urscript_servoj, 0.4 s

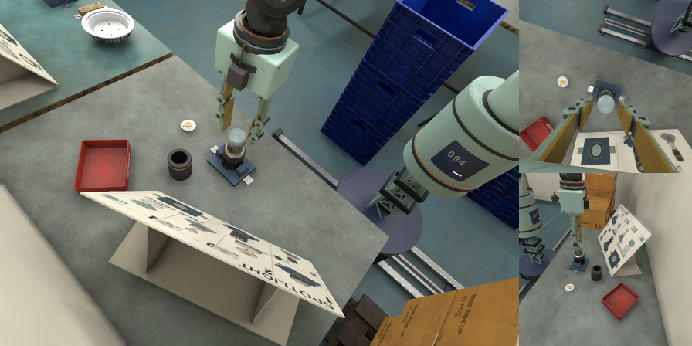R joints 37 44 94 0 41 -46, 704 -499 159, 2 -1 -100, -16 99 -1, 61. Torso joints 167. Base. Camera 1057 -246 678, -49 -23 -84, -66 73 19
servoj([0.6378, 0.7617, 1.6390, 0.0029, 0.7216, -0.8014])
rq_move(166)
set_torso([0.167])
set_base([0.000, 0.000, 0.0000])

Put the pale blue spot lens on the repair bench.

servoj([0.6374, 0.7803, 1.6302, 0.0019, 0.7305, -0.8004])
